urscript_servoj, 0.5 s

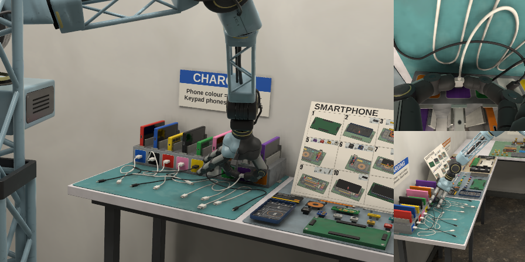R joints 71 72 40 89 -65 17 -76, 706 -513 25, 46 -4 -88, 22 97 7, 10, tips 0 -18 156, 30 126 155, 0 15 160, -30 126 155. Torso joints 645. Camera -938 -542 495, 97 10 -20, 12 -99 5
servoj([1.2398, 1.2569, 0.7062, 1.5478, -1.1397, 0.2885, -1.3291])
rq_move(239)
set_thumb([0.000, -0.018, 0.156])
set_index([0.030, 0.126, 0.155])
set_middle([0.000, 0.015, 0.160])
set_ring([-0.030, 0.126, 0.155])
set_torso([0.645])

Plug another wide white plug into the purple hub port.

servoj([1.2354, 1.2644, 0.7116, 1.5343, -1.1357, 0.2968, -1.3345])
rq_move(255)
set_thumb([0.000, -0.010, 0.152])
set_index([0.030, 0.126, 0.156])
set_middle([0.000, 0.001, 0.152])
set_ring([-0.030, 0.131, 0.151])
